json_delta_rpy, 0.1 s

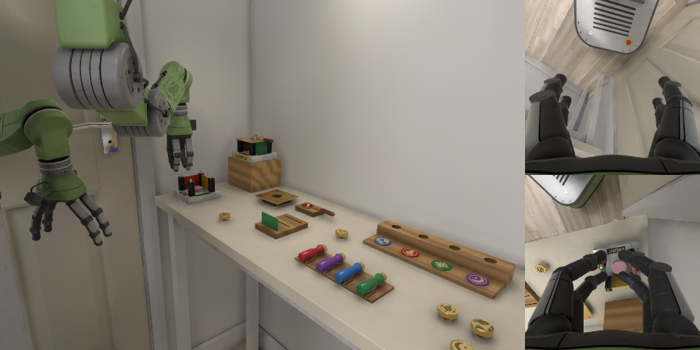R 511 -53 114, 0 0 -100, 68 73 0, 16, tips 18 -16 146, 18 16 147, -18 16 146, -18 -16 147. L 168 20 30, 10 2 -99, -19 98 1, 126, tips 18 74 147, 18 -74 147, -18 -74 147, -18 74 147. Base. Camera -368 -613 370, 91 31 -27, 32 -95 1

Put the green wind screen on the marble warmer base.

{"right": {"position": {"x": -5.2, "y": -17.5, "z": -2.0}, "rotation": {"roll": 0.1, "pitch": 0.0, "yaw": -4.2}}}
